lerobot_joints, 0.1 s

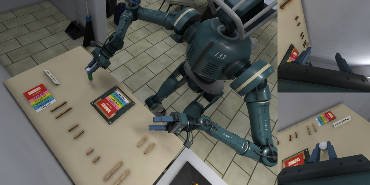R joints 70 65 -74 109 40 -60 -119, 581 -327 130, 76 -7 -65, -11 -99 -1, 23. L joints 36 56 -51 129 -9 -30 -20, 509 116 213, 85 -53 0, 0 0 100, 80. Torso joints 337. Base. Camera 757 221 797, -41 -37 -84, -80 58 13
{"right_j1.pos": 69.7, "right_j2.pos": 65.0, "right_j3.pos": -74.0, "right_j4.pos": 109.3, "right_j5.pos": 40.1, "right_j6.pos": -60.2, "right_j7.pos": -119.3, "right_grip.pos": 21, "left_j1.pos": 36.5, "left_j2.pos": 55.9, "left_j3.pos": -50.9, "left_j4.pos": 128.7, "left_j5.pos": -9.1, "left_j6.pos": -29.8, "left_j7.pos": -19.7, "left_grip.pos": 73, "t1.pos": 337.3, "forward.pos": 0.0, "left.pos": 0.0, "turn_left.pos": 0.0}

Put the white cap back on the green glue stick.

{"right_j1.pos": 67.4, "right_j2.pos": 64.8, "right_j3.pos": -74.9, "right_j4.pos": 108.5, "right_j5.pos": 36.8, "right_j6.pos": -58.1, "right_j7.pos": -118.1, "right_grip.pos": 1, "left_j1.pos": 36.5, "left_j2.pos": 55.9, "left_j3.pos": -50.9, "left_j4.pos": 128.7, "left_j5.pos": -9.1, "left_j6.pos": -29.8, "left_j7.pos": -19.7, "left_grip.pos": 73, "t1.pos": 337.3, "forward.pos": 0.1, "left.pos": -0.1, "turn_left.pos": 0.0}
